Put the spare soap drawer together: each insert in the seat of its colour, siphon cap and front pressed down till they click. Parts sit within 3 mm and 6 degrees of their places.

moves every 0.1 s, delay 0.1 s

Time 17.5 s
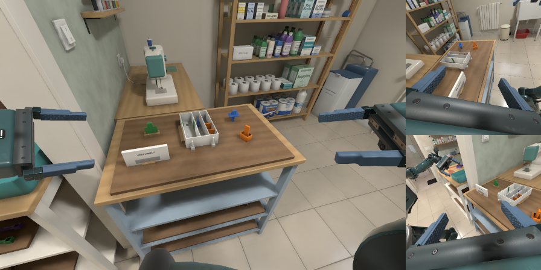C539 R558549312408529527527497596110e611592251 L438557317574539555541539418110e366556222 E487539

hold
B501498500
B504494500
B509489500
B513483501
B517478501
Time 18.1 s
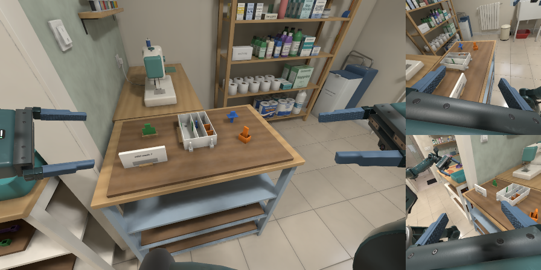C539 R558548312408529527527496596110e610592250 L438557318574539555541539418110e365556221 E487539

B520474501
B523470501
B525467501
B527465501
B528464501
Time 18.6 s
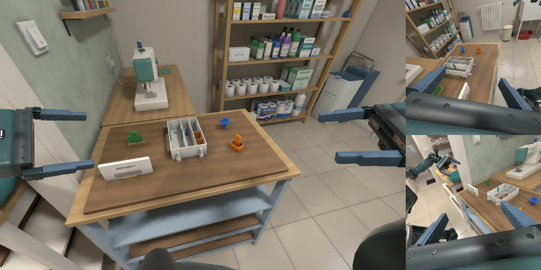C539 R558549312408529527527497596110e609592249 L438557317574539555541539418110e364556220 E487539

B528464502
B527464502
B526465501
B523469501
B521473501
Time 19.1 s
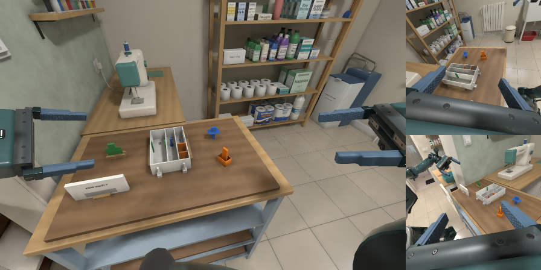C539 R558549312408529527527497596110e609592249 L438557317574539555541539418110e364556220 E487539

B519476501
B515480501
B511486500
B506492500
hold
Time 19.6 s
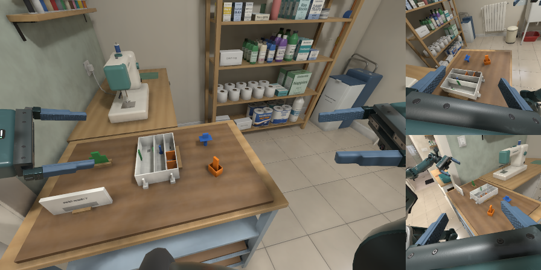C539 R558549312408529527527497596110e610592250 L438557317574539555541539418110e365556222 E487539

hold
hold
E510502
E534508
E561515
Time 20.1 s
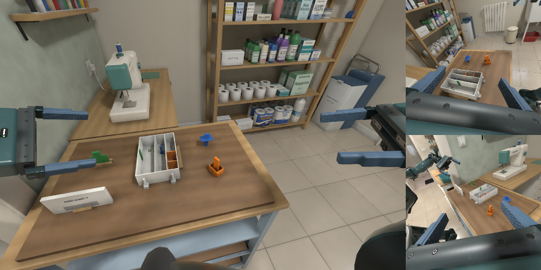C539 R559548311409529528529497596110e611592248 L440557319575539554540539417110e366556225 E488539

E575518
E568516
hold
hold
hold
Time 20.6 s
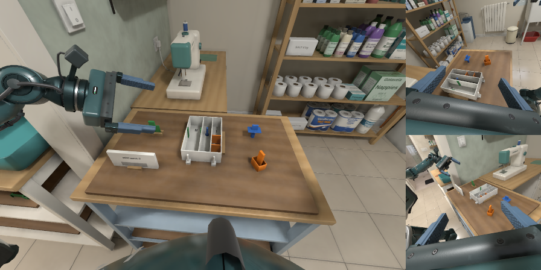C543 R582547289422529555557497582110e612590213 L471556333588539528512539409110e371554267 E506543

hold
hold
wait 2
R494507510497503498460 L504508510498500504460
R486516522494507496460 L509517521495501509460
R479525534490510493460 L511526533492501515460
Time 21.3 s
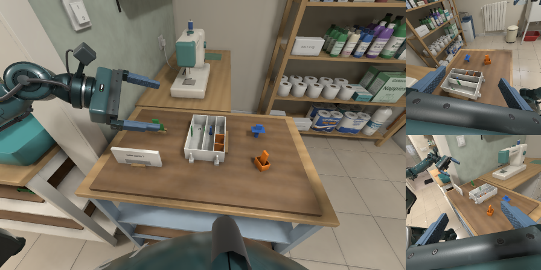C543 R582548290424531557559497580105e612590212 L473557335587541527510538408110e373556271 E507543

R475531540488513492460 L508532541490501519460
R473534542486515491460 L499533546489502521460
R473533540487515491462 L490531545489502521460
R480524529491511492500 L487521532492501515467
R488515517494507495500 L489512518496500509500
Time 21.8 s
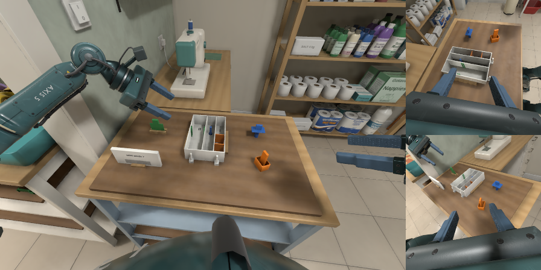C544 R569564309444554563576504565060e624575216 L474573356569571513496522403064e391559294 E507543

R492509511496506497500 L490507511498500506500
R492509511496505497500 L490506511498500506500
R492509511496505497500e511468515 L491507512497500506500
R493510510496505497500e505483519 L491506512497500505500
R493510510496505497500e498508525 L491506512497501505500
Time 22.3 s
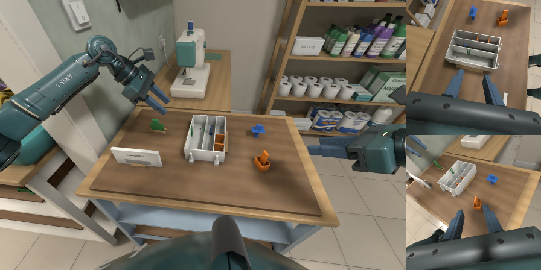C543 R564570317455564563583504556040e631557224 L469578364559580508493515401040e397556300 E507543

R490514514493507496500e488536540 L486507515497501507500
R484520518490510495500e477546556 L479509521496501509500
R479522522489511493500 L473510524495501511500
R480525521489511492500 L473514522494501510500
R482529516490510493500 L475519519495500509500
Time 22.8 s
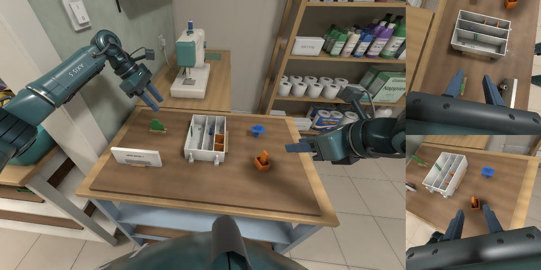C543 R557579325470575559591503542040e623571248 L459582373547588500489506401040e404552306 E507543

R488529510493508495500 L482522513497500507500
R495523504 L493519506
R499515500 L499513501
hold
hold
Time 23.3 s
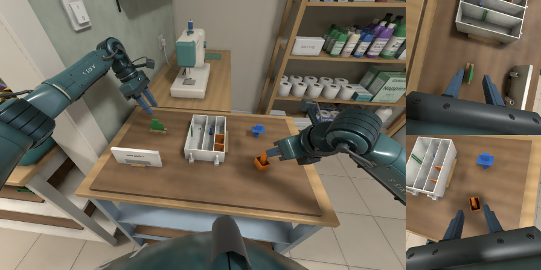C543 R551592330482583553595500531040e614578259 L452591379538592495488500401040e410551310 E507543

hold
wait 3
R501500500 L501500501
hold
hold
hold
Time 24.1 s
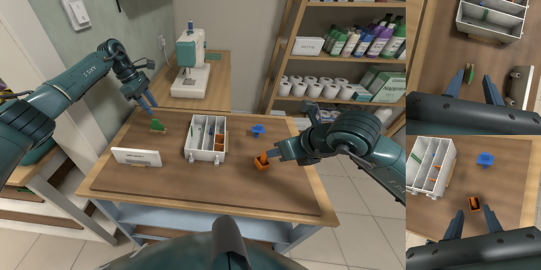C543 R552592330482583553595500532040e615578258 L452592379538592496489500401040e411551310 E507543

R498506507
R495512514
R494514515
R494515513500500499500
R496515510
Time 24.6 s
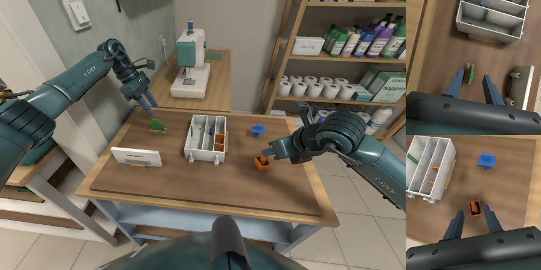C544 R550596335482583553595500532040e612580260 L452592379538592496489500401040e411551310 E507543

R498514507
R499512504
R499510503
R499506502
hold
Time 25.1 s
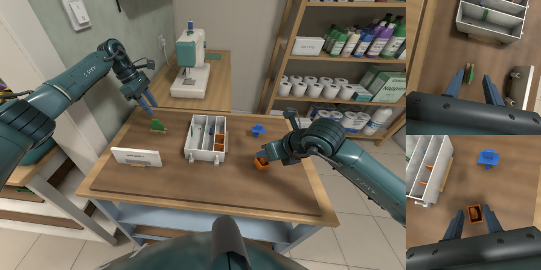C543 R549603338483583553595499531040e610583261 L452592379538592496489500401040e411551310 E507543

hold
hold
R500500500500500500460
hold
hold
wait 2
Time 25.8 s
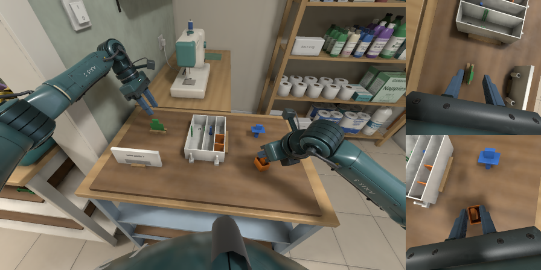C543 R549603339483583553595499532021e610583261 L452592379538592496489500401040e411551310 E507543

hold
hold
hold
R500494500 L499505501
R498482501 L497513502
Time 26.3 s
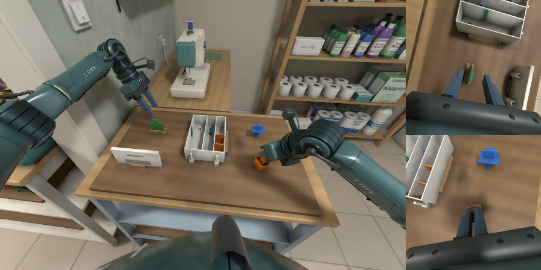C543 R549603339483583553595499532007e610583261 L452592379538592496489500401040e411551310 E507543

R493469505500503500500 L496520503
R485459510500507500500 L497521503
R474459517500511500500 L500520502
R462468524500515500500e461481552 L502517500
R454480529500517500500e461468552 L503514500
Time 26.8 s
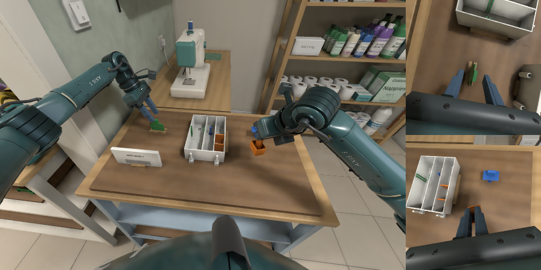C543 R540586344489583555598500520007e602579274 L451601380538592496489500401040e412554310 E507543

R451491530500517500500e463460546 L503512500
R452498529500515500500e460461539 L503509500
R459502525500513501500e462470528
R470506519501510501500e469485516
R484512510501505501500
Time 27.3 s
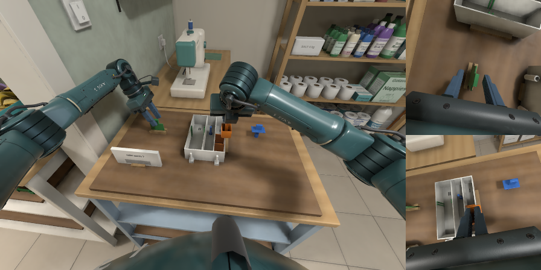C543 R517582359505583555600500491007e581561297 L452606380538592496488500401040e413556310 E507543

R494513504
R498508501500500500500
R499502500
hold
hold
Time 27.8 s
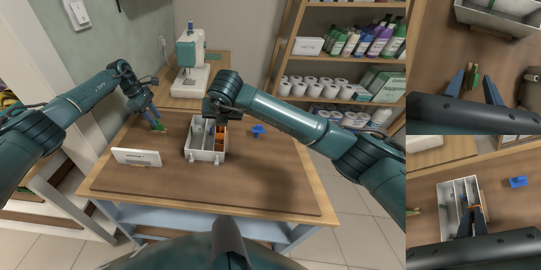C543 R514587360506583556599500489007e576562299 L452606380538592496489500401040e413556310 E507543

R501501500
R501504500
R501506500500501500500
R501506500
R500505500
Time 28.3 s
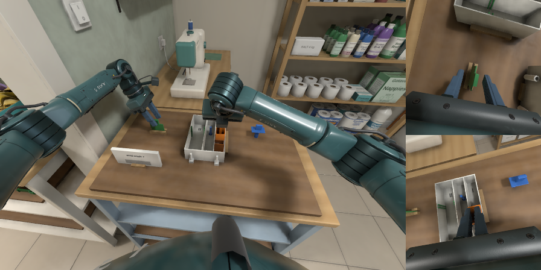C543 R514588361507583556599500488007e576562298 L452606380538592496489500401040e413556310 E507543

R500506500
R500506500
R500506500
R500506500
R500506500
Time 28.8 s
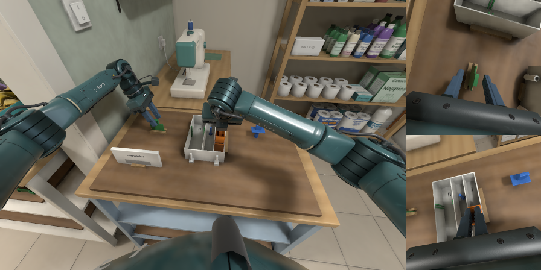C543 R514591361507583556599500488007e576564298 L452606380538592496489500401040e413556310 E507543

R500506500
R500505500
R500505499
R500506499
R500506500
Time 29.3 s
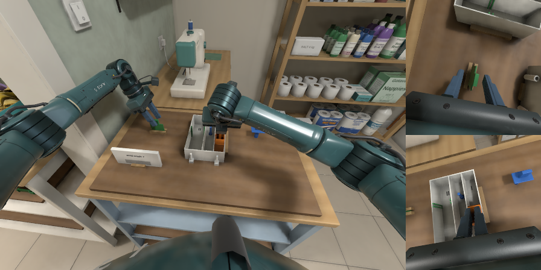C543 R514595360507583556599500488007e576565297 L452606380538592496489500401040e413556310 E507543

R500505501
R500505500
R500506500
R500506500
R500506500
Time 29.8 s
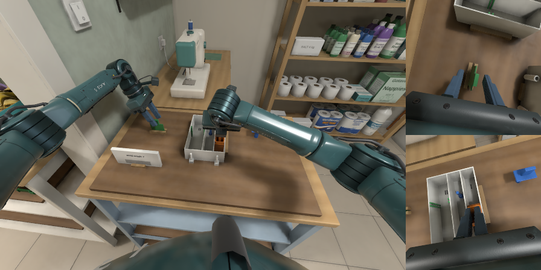C543 R514598361507583556599500488007e576567297 L452606380538592496489500401040e413556310 E507543

R500506500
R500506500
R500506500
R500505500
R500505500
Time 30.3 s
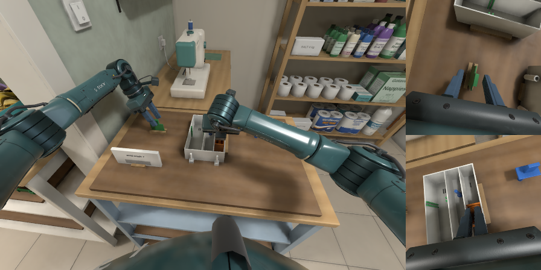C543 R514601361507583556599500488007e576568296 L452606380538592496489500401040e413556310 E507543

R500505500
R500506500
R500506500
R500507499
R500509499
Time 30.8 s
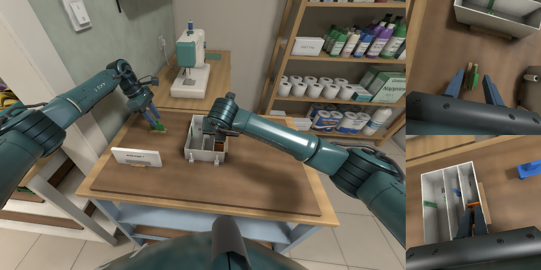C543 R514603361507583556599500488007e576569296 L452606380538592496489500401040e413557310 E507543

R500501501
hold
hold
hold
hold
hold
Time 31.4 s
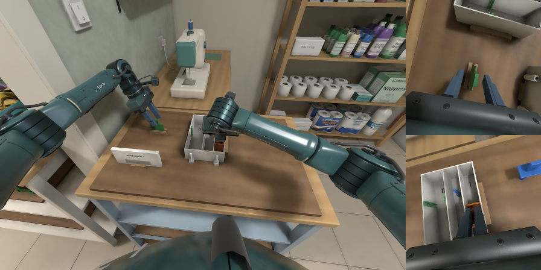C543 R514603361507583556599500488007e576569296 L452606380538592496489500401040e413557310 E507543

R500501499500500500510 L500500500500500500460
R501501499500500500506
hold
R500499500
hold
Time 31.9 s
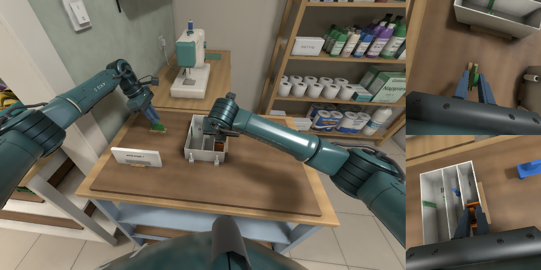C543 R515603361507583556599500488013e577569295 L452606380538592496489500401015e413556310 E507543

hold
hold
hold
R500497500 L500498500
R500487498 L500488500
R501477497500499500500 L501477500
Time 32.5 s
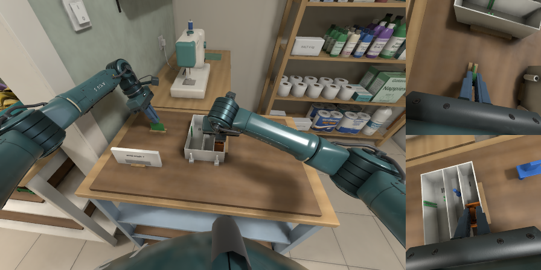C544 R515602360507583556599500488013e576569295 L452605380538592496488500401007e413556310 E507543

R505472498500494500500 L507468499
R512476501500488500500 L515465497
R520486507500481501500 L526462496
R526496510500475501527 L535464495
R528501511501472501500 L545475493
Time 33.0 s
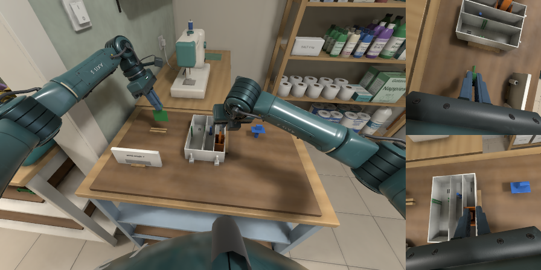C543 R521591361494583556600501510013e585564295 L460588379538592496489500401007e414550311 E507543

R528502510501471501500 L552488492500501500500
R529503511501470501500 L555496492
R529503510501471501500 L553500493
R529502509501471501500 L545503494
R528502509501471501500 L535505496
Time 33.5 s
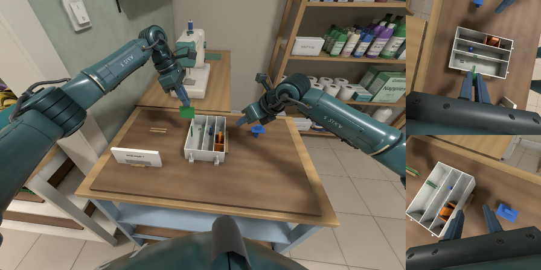C543 R536592367465582546581501558040e601562285 L487583375538592496488500401007e426547315 E507543

R529502509501470501500 L520509498
R529502508501470500500 L508512499
R528502508501471500500 L502509500
R528503507501472501500
R525502506501475501500
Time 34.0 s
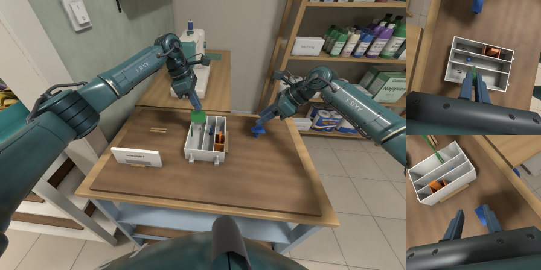C543 R552593372446581523541501591040e602560286 L495587374538592496488500401007e432549316 E507543

R521502505501479500500
R516501504500485500500
R511501502500490500500
R506501501
hold
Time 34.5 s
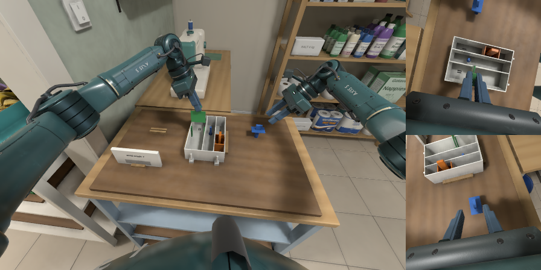C543 R561593374440580507512500599040e591554295 L495587374538592496488500401007e432549316 E507543

hold
hold
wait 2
L499502499499500500500
L498504498
L498506497
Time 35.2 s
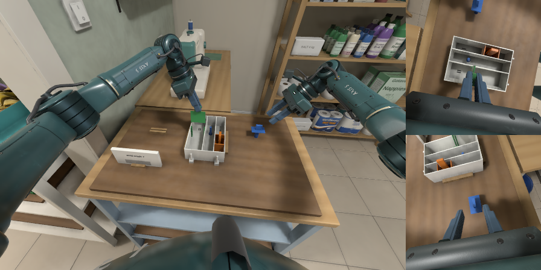C543 R561593374441580507512500599040e591553295 L495587374538592495488500401007e431549316 E507543

L499506498
L500506499
L500506500
L500506500
L500505500
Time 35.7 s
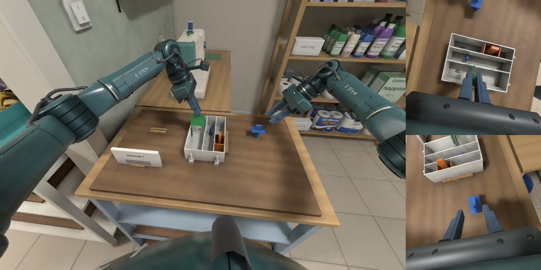C543 R561594374441580507512500599040e591553295 L495591373538592495488500401007e430551316 E507543

L500505500
L500506500
L500507500
L500506500
L500506500
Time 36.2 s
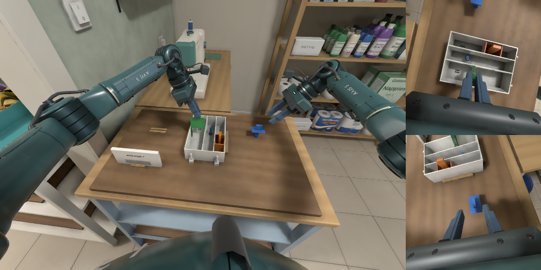C543 R561594374441580507512500599040e591553295 L495594373538592495488500401007e430553315 E507543

L500505501
L500505501
L500506500
L500506500
L500506500
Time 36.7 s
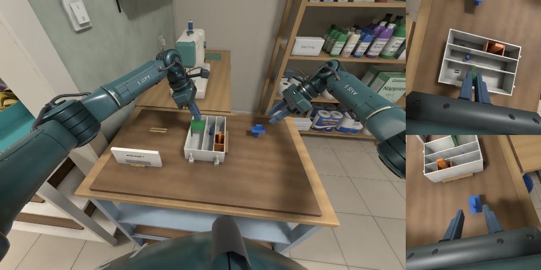C543 R561594374441580507512500599040e591553295 L495597373538592495488500401007e430554315 E507543

L500506500
L500506500
L500506500
L500506500
L500505500
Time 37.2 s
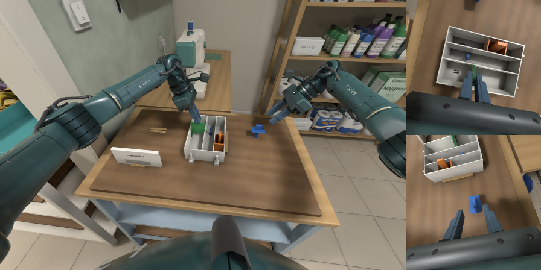C543 R561593374441580507512500599040e591553295 L494600373538592495488500401007e431556315 E507543

L500505500
L500506500
L500506500
L500506500
L500506500
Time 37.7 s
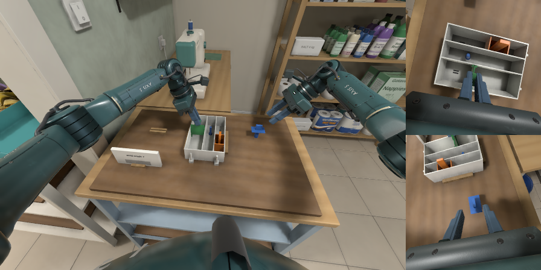C543 R561594374441580507512500599040e591553295 L494603373538592495488500401007e431557315 E507543

L500506500
L500505500
L500505500
L500506500
L500509500
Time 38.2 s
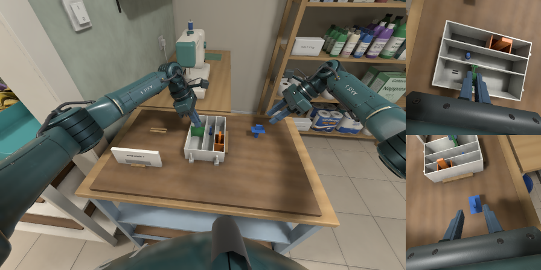C543 R561593374441580507512500599040e591553295 L494605374538592495488500401007e431558315 E507543

L500501501
hold
L500501500
hold
hold
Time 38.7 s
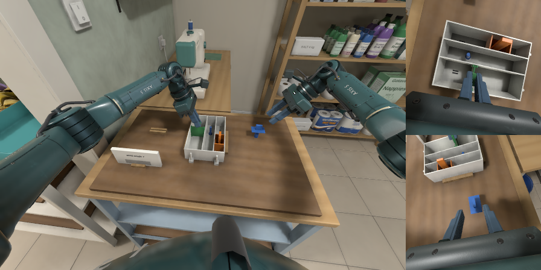C543 R561594374441580507512500599040e591553295 L494605373538592495488500401007e431558315 E507543

hold
L500501500500500500510
L501501500500500500506
hold
hold
L500499500
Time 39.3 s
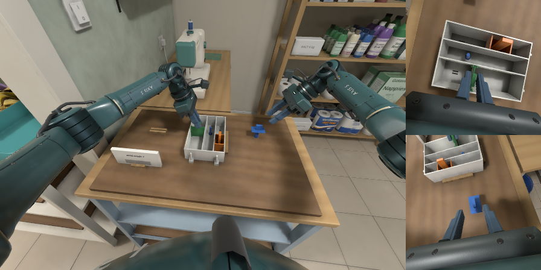C543 R561593374441580507512500599040e591553295 L495605373538592495488500401013e431558314 E507543

R496504501 L499491500
R489511502 L497480500
R485516502500501500500 L493473498
R486518502 L488473494
R489516502 L479480487
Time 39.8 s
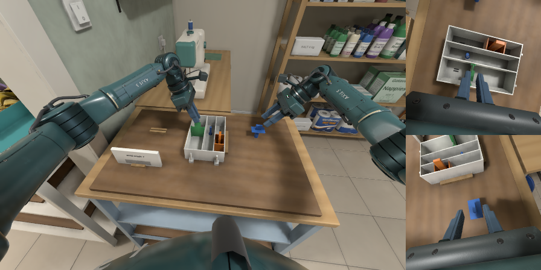C543 R557598375441580508513500599040e589555295 L493597373538592495488500401013e429555315 E507543

R492515502 L468491478500500500527
R495513501 L459499472499499499500
R496511500 L455501468
R497507500 L454502466
L454502466500500499500
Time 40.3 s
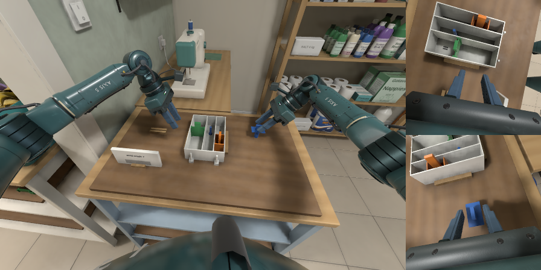C543 R553605375441580508513500599040e586558296 L474593359539592495489500401039e407557307 E507543

L455503467
L455503467499501499500
L460502471499501499500
L466501476499500499500
L474501481
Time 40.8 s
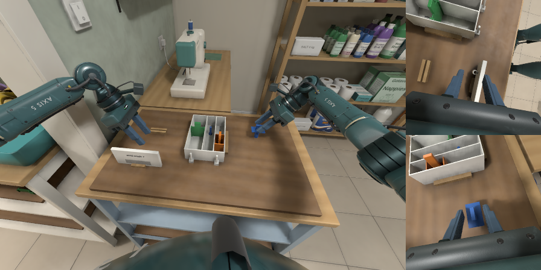C543 R553606375441580508513500599040e586559296 L451594343541591495489500401040e384556288 E507543

L481501487
L490501493
L496501497500500500500
hold
L500500500
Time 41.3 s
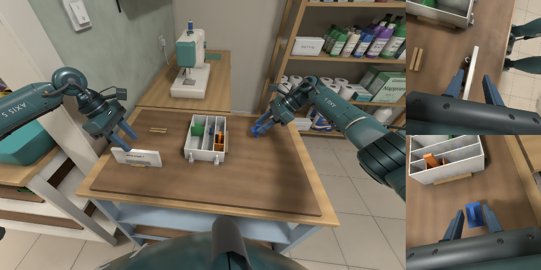C543 R553606375441580508513500599040e586559296 L444594338542591495489500401040e377554280 E507543

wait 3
L499500500
hold
hold
L500501500
hold
R500500500500500500460
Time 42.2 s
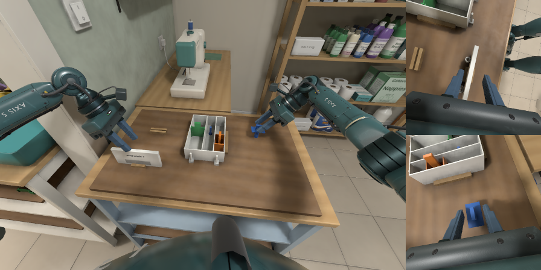C543 R553606375441580508513500599040e586559296 L444594338541591495489500401040e377554280 E507543

hold
hold
hold
hold
hold
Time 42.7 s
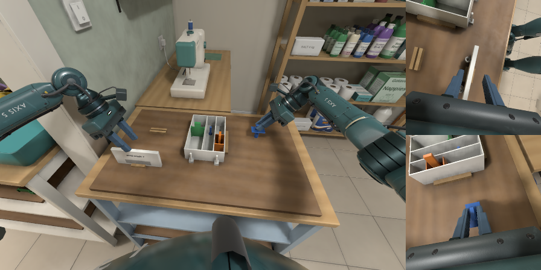C543 R553606375441580508513500599011e586559296 L444595338541591495489500401040e377554280 E507543

hold
hold
R500497500 L500502501
R500487500 L499510502500500499500
R499476501500501500500 L498518503
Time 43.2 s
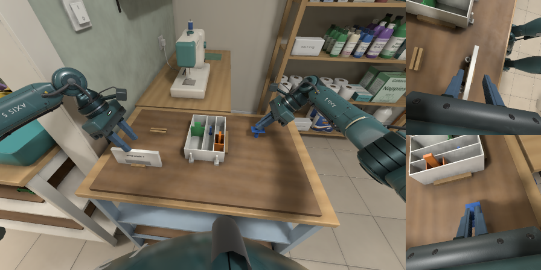C543 R553605375441580508513500599007e586559296 L444595338541591495489500401040e377554280 E507543

R496470501500505500500 L498520503
R492469502500510500500 L501518502501501500500
R486468503500518500500 L503516500
R480469504500525500500 L503514500
R476474504500527500500 L503513500
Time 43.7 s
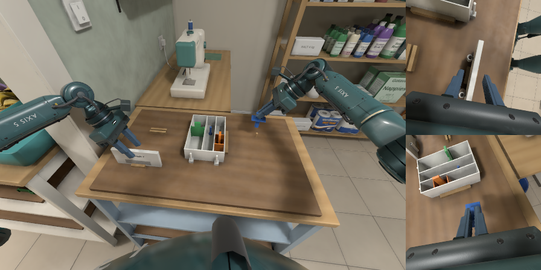C543 R549590376443580517528500596007e593555293 L444604339542591495488500401040e378557279 E507543

R474480504500529500500 L503511500
R472487504500529500500
R470493504500529500500 L500502500
R468498503500529500500
R468501502500529500500
